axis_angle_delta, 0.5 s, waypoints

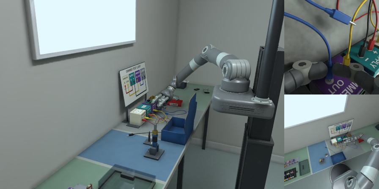R 562 -334 845, 32 64 -70, 7 72 69, 5, tips 0 -18 157, 30 93 177, 0 10 161, -30 93 176. Base. Camera 134 1336 1506, 31 -90 -30, -94 -33 2

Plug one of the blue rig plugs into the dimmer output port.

position: 1.3 -0.1 0.0; rotation: -0.33 -0.90 0.28 0.1; gripper: 0.0; thumb: 0.0 2.1 -1.4; index: 0.0 0.1 0.0; middle: 0.0 -3.4 -2.7; ring: 0.0 0.0 0.0
base: 0.0 0.0 0.0
